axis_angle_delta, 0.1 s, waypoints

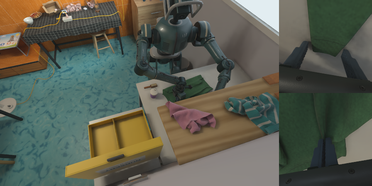R 454 29 786, 16 6 -98, 91 38 17, 3. L 656 242 780, 30 23 -92, -62 78 -1, 70. Base. Camera 921 -278 1730, -50 0 -86, 4 100 -3

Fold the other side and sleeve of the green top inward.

right position: 0.0 0.0 0.0; rotation: 0.40 -0.77 -0.51 0.1; gripper: 0.0
left position: 0.1 0.0 -0.2; rotation: 0.22 -0.51 -0.83 0.2
base: 0.0 0.0 0.0
